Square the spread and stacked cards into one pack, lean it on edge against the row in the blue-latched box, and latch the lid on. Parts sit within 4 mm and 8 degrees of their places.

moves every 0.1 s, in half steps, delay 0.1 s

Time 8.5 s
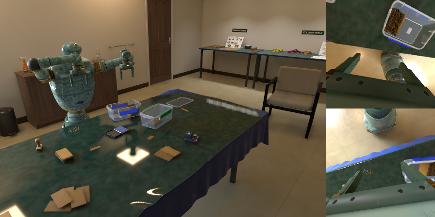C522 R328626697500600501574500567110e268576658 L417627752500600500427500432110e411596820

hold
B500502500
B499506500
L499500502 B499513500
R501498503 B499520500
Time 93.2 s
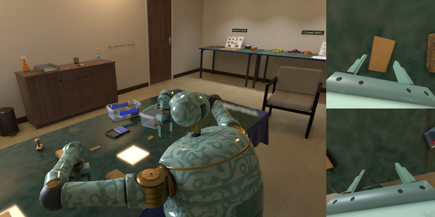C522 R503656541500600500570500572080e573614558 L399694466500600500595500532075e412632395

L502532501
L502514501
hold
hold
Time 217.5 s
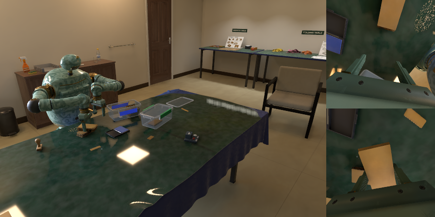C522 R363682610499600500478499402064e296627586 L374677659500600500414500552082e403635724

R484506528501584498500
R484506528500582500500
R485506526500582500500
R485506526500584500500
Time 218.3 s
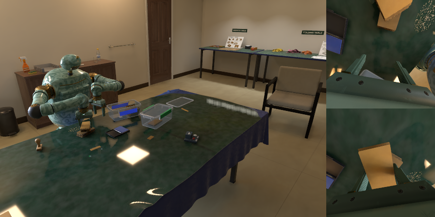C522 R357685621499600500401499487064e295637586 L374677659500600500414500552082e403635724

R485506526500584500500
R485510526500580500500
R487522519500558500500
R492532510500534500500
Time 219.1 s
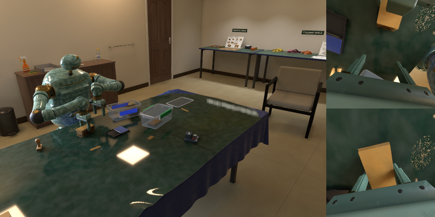C522 R353693627499600500415499552064e294647587 L374677659500600500414500552082e403635724

hold
R500502500
R500500500
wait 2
R500500500498502499511 L500498500500500500493
hold
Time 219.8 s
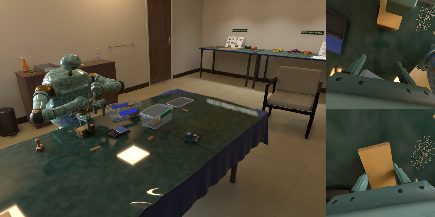C522 R353693627499600500415499552064e294647587 L374677659500600500414500552082e403635724

hold
R497498501
hold
hold
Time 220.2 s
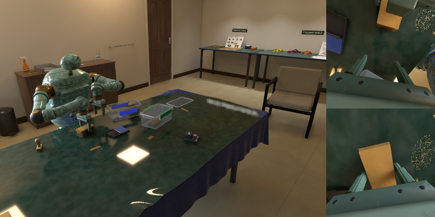C522 R353693627499600499415500553075e294648587 L374677659500600500414500551075e403635724

R500478500 L488496485500502500500
R500442500 L469490456
R489424483 L453484433500502500500
R469436454 L448482428
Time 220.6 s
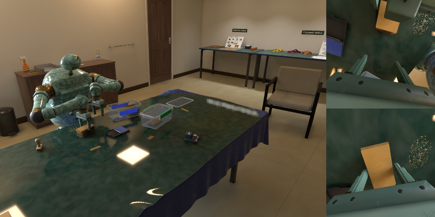C522 R353687627500600499415500553075e295644587 L371676655500600500415500552075e400634719

R454452430 L459486442500502500500
R450456422
R461466440 L496498494
R480482472
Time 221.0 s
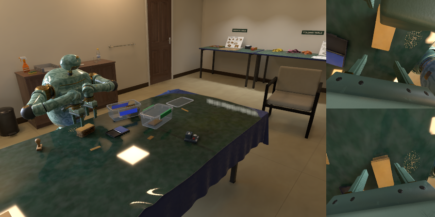C522 R345676615500600500415500553075e283636583 L363674643500600501415499553075e392631708

R496496494
hold
hold
hold
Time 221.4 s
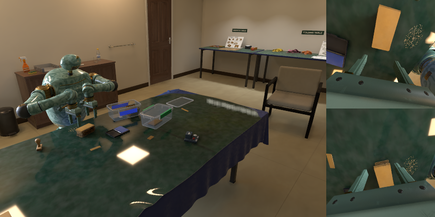C522 R343674611500600500415500553075e279635582 L364674644500600500415500553075e392631708

hold
hold
R509528518500500500529 L491530484500500500529e486532487
R516558533500502500500 L483560469
R516572529 L485574470
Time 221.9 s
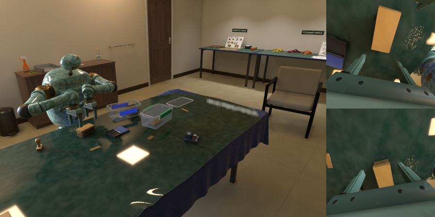C522 R344678613499600499415500553104e280636582 L362678641500600500415500553098e391633707

R508568515 L491572482
R501566509 L496570494
R499564504 L499568497
R500550500 L498552499
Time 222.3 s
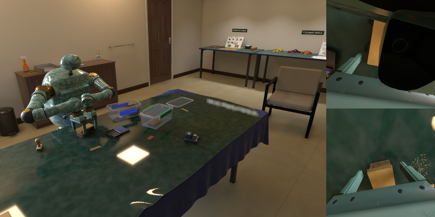C522 R346693616499600499416500554104e282645584 L361693638500600501415499553104e386645705

R500532500 L497534501
R497514501 L497516501
R497504501
hold
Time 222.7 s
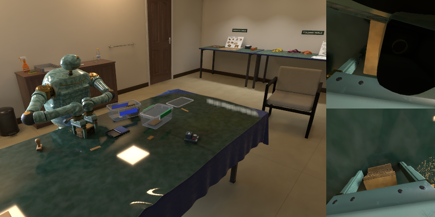C522 R346699616500600499416500554104e282649584 L361700638500600500415500553103e385650705

hold
R500502500 L500500500499500502500
R500504500
R500506500
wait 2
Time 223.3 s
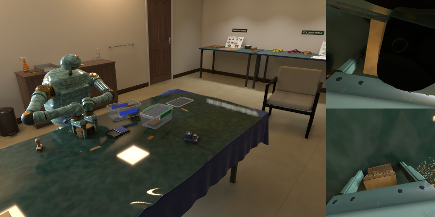C522 R346699616499600500416499554104e282649584 L361700638500600500415500553103e385650706

R500502500 L500498500
R500498500 L500496500
hold
hold
hold
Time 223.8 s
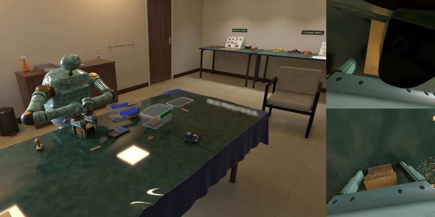C522 R346699616499600500416500554104e282649584 L361699638499600500415499553104e385650706

R499498502500500500460 L499498502500500500460
R499498502500500500460 L499500502500500500460
R500498500500500500475 L500500500500500500460
hold
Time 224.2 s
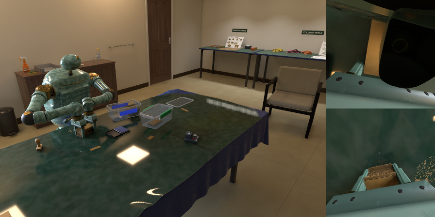C522 R346699616499600500416500554064e282649584 L361699638499600500415499553064e385650706

hold
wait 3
R499498502500500500518 L497500501500500500518
hold
hold
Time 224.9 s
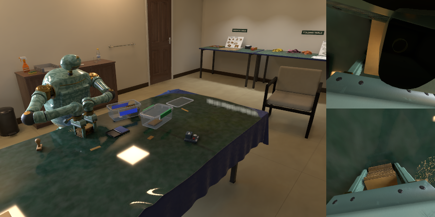C522 R346698616499600500416500554082e282648584 L361699638499600500415499553082e385650706

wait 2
L500498500
R494500494501500498500 L504498508
R486498480 L512498521497500501500
R479498470503500499500 L519498532e529514533
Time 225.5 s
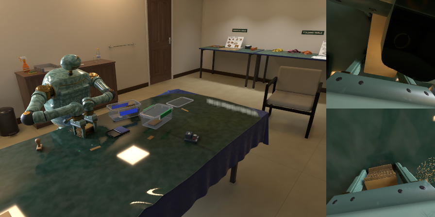C522 R345699615500600500416500554082e281648584 L362699639499600500415499553082e386650706

R478498465503500499500 L522498535497500501500
R482498473 L516500527
R490498486
L501500504500500500500
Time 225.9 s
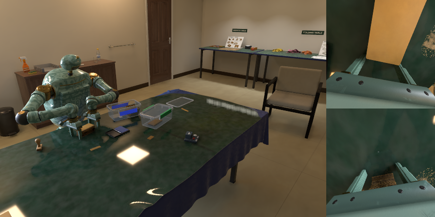C522 R342698609501600501416500554082e274647583 L365699645499600498415500553082e391652712

hold
hold
R499498502500500500460 L500498500500500500460
R499498502500500500460 L500498500500500500460
R499500502500500500460 L500498500500500500460
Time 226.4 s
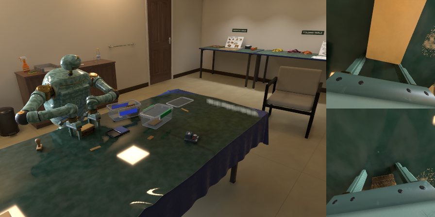C522 R341698609501600501416500554080e273647583 L365699645498600498415500553073e392652713

R499500502500500500481 L499498502500500500487
hold
hold
hold
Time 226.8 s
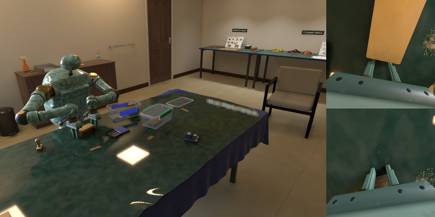C522 R342698609501600502416500554030e273647583 L366699645498600498415500553030e392652713

hold
R501498503 L497500497
R505498510 L493500489
R508500515 L490498486
R508500513 L491498489
R505498510 L494498494
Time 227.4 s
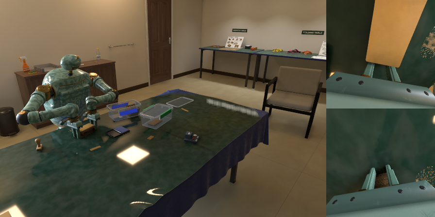C522 R343698611501600501416500554030e275648583 L364699643498600498415499553030e390652711

R504498508 L496500494
R504500508 L496500494
R504500508 L496500494
L495498496
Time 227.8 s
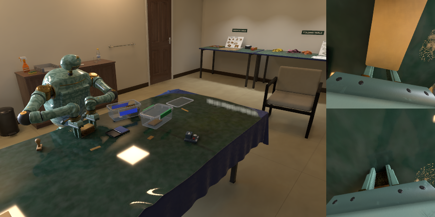C522 R344698612501600501416500554030e277648584 L364699642499600498415500553030e389652710

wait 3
R497498501 L497498501
R495498496 L500498506
R494498494 L502498507
hold
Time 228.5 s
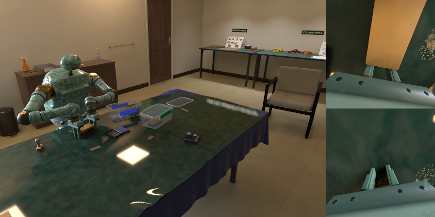C522 R343698612501600502416500554030e276648583 L364699642498600498415500553030e390652710

hold
R500500500
R500500500500500500540 L499498502500500500540
R500500500500500500540 L499498502500500500540
R499498502500500500540 L500500500500500500540
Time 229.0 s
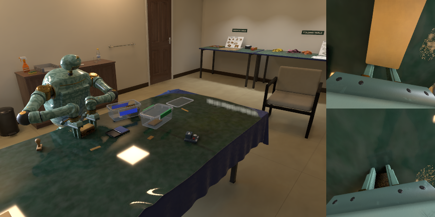C522 R343698611501600502416500554042e275648583 L364699643498600498415500553035e390652711

R499498502500500500526 L500500500500500500530
hold
hold
hold
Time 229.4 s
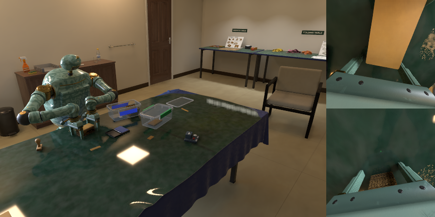C522 R343698611501600502416500554096e275648583 L364699643498600498415499553096e390652711

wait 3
R501498504 L498498499
R511498518498500499500 L492498491503500499500
R520498534497500501500 L487498483503500497500
R522500535497500501500 L489500483
R516500527497500501500 L492500491
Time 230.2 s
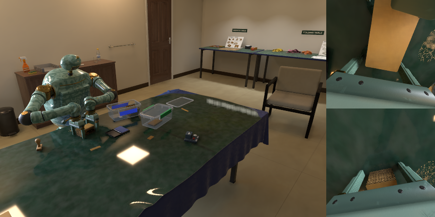C522 R345698615500600501416500554096e279649584 L363699641499600500415499553096e388651708

R508500513
hold
hold
hold
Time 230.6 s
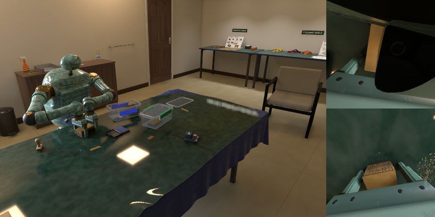C522 R347699618500600500416500554096e284649585 L362699639500600500415500553096e387651707

R499498502500500500464 L500500500500500500464
hold
hold
hold
hold
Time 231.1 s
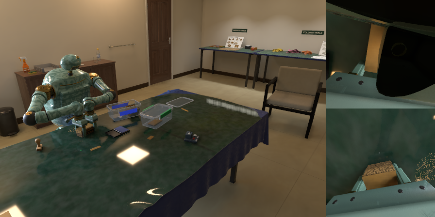C522 R347698618500600500416500554064e284649585 L362699639500600500415500553064e387651707

hold
R498500499500500500490 L497498501500500500520
hold
hold
hold
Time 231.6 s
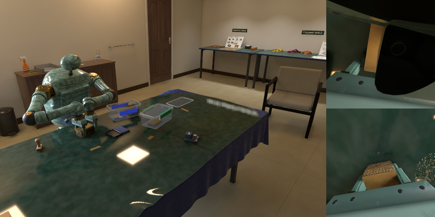C522 R347698618500600500416500554064e283649585 L362699639500600500415500553084e387651707

hold
L500500500
L507494511
L518484529
R499484502 L526462543
R499454502 L529434546
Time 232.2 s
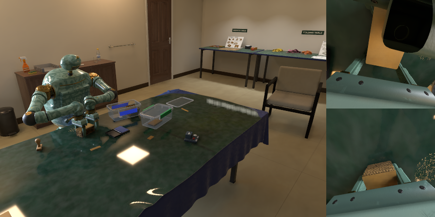C522 R347698618500600500416500554064e283649585 L364697643500600500415500553084e389650709

R499428502 L526414543502496501500
R499422502 L524406540502488501500
R512434508508492496500 L522406535502466501500e527420526
R535456520520476492500 L518412527502438501500e519412523
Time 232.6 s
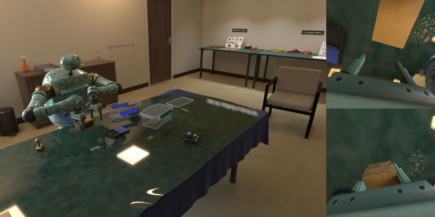C522 R348684618500600500415500553064e285643584 L370680652500600499412500547084e398638716

R549470529528464486500 L516414522502418501500e511404523
R555474531530462481500 L516414520502412501500e504400525
R556474534531462477500 L516414522502410501500e499402529
R556474534529462476500 L514416522502410501500
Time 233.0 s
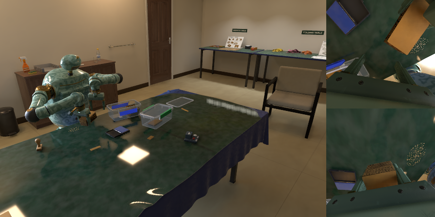C522 R358678624508598521405501531064e289643585 L373662656500600500400500491084e401619722

R557472532528462474500 L514416520502412501500
R554472533527464471500 L514416520502414501500
R554472533527464469500 L517416518500412500500
R555472531526466467500 L520420517500412500500
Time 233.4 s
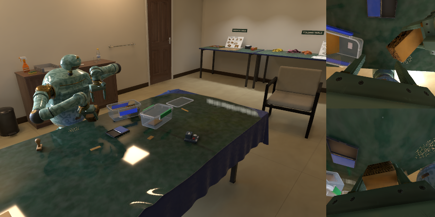C522 R370672631517589543401516505064e294647587 L377644660500600500426500433084e398599728

R555470531525468464500 L531434508502428501500
R555470531525470462500 L549450491502456501500
R555470531524472462500 L567470478500482500500
R555470531522472459500 L578482469e500522470
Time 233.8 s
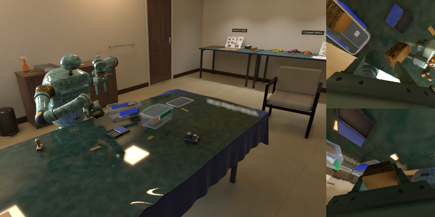C522 R381666637525573563410542488064e300651590 L385631660499600500462500408084e392586732

R553468531520474458500 L581488466e500534458
R554468529521478456500 L584490465e492536449
R554468529521480456500 L565494471
R553466531522480455500 L532498486
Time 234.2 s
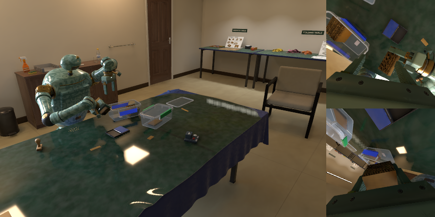C522 R393659644532553579430569481064e307656596 L402629654499600500463500407084e391591724

R551466530520484454500 L507500498
R552466528519486451500
R552468528519488451500
R552468528519490451500
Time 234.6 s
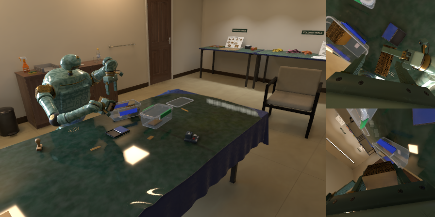C522 R404652649535529589460591486064e315660603 L405629653499600500462500407084e390593720

R552466526519494451500
R552464526519496449500
R539472522513500460500
R519486513506502481500
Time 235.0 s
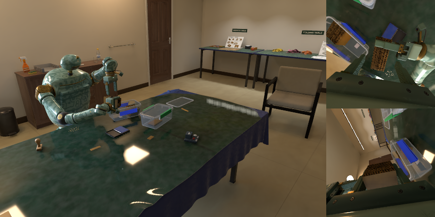C522 R415646655537503593495600498064e325662613 L405629653500600500462500407084e390593721

hold
hold
hold
hold
L504518506498498499486
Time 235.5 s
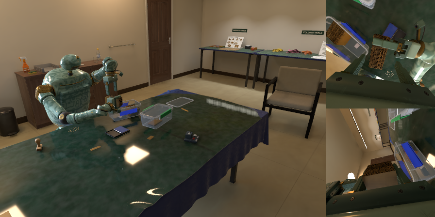C522 R417645655538501593499600500064e326663615 L405629653500600500462500407084e390593721

L510538508
L510544508498498499500
L505540504
L499536502
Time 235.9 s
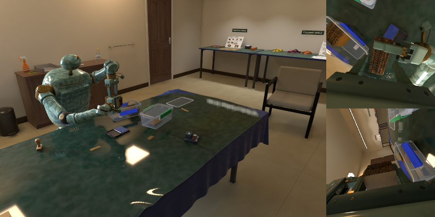C522 R417645655538501593499600500064e326663615 L406635654500600499463499407070e394596723

L497534501
L497522501
hold
hold
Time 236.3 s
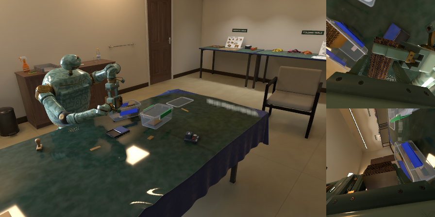C522 R417645655538501593499600500064e326663615 L406642654500600499463499407070e396599725

hold
hold
L500500500500500500472
L500502500
hold
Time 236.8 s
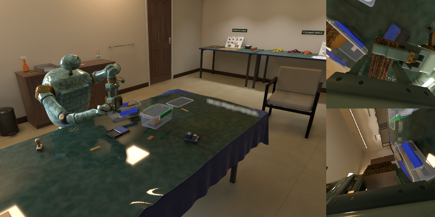C522 R417645655538501593499600500064e326663615 L406642654500600499464499407061e396599725

R499496502501500498500
hold
L497500501
L497500501499500502506
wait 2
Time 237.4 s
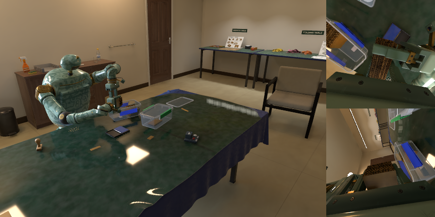C522 R417645655538501593499600499064e326663615 L407643654500600499463499407046e396600725

R498496499501500498520
hold
R497498501500500500500
R499500502
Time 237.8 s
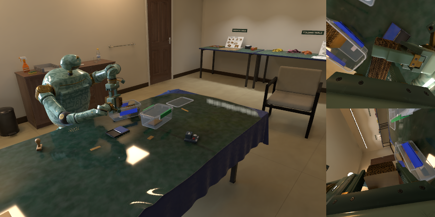C522 R416644655538500593500600500084e326662615 L406643654499600499463499407048e397600725

hold
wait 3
R494498485
R487498458
R480498434
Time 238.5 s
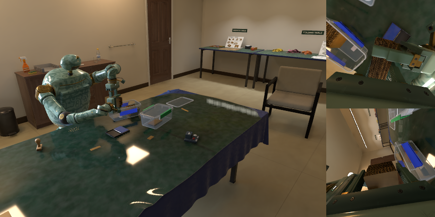C522 R416645653538501593500600500084e325662613 L406643654499600499463499407048e397600725

R478498429
R469494428
R454488425
R435492431487498506500
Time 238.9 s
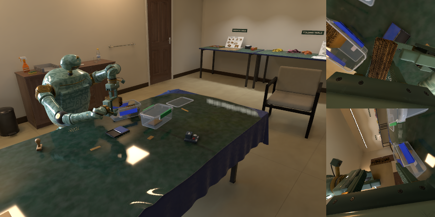C522 R412644640538500593500600500084e323659609 L406643654499600499463499407048e397600725

R418502449468498512500
R408510465456500519500 L494506523497510501500
R403516469451500521500e422476444 L488520566494524504500
R403516469451498521500 L484530598492536510500
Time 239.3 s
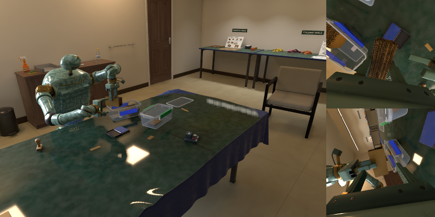C522 R396644628537521590492598481084e309656596 L406643655499600498461498408048e398600727

R403516469449498521500 L482532610492540512500
R400514466449498521500 L480534609492542512500
R400514464451498521500 L480534607490542509500
R402512465451498521500 L482534608490540509500
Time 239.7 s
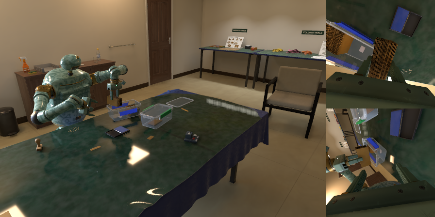C522 R375648621532557576479582447084e293648587 L403650676492599492438489423048e409607752

R401512462451498521500 L482536610490540509500
R399510462449498521500 L486526586491532508500
R401510462451500521500 L492512542
R400510460450500523500 L496502511499506502500
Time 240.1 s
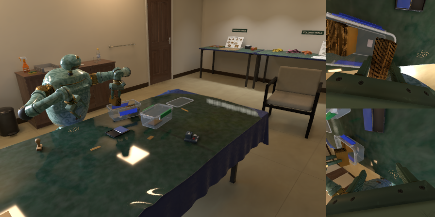C522 R355651613521583551469555423084e278637582 L399657697484598487420480443048e411618774

R400508458450498523500 L498500499502502501500
R402506460451498521500
R399504462451500521500 L497498501
R420502469460500518500
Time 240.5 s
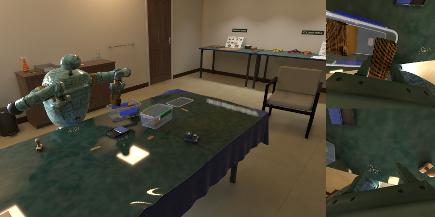C522 R334653605508598518463520409084e265628582 L399658698482598488419479445048e411618775

R458500486
R491500497492498504500
hold
hold
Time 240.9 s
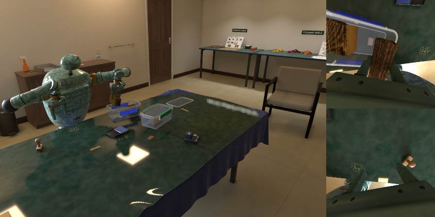C522 R324654600500600500462500407084e259625583 L399658698483598488419479445048e411618775

hold
hold
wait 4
L533510513504500493500
L566522524509500486500
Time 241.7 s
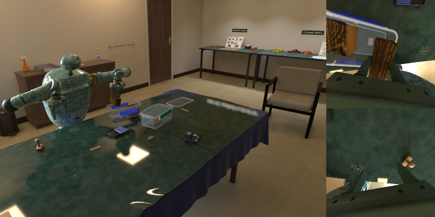C522 R324653600500600499463499407084e259625582 L399658698483598488419479445048e411618775

L560542522506500487500e502528507
L535558514504500493500
L516570510
L509572505
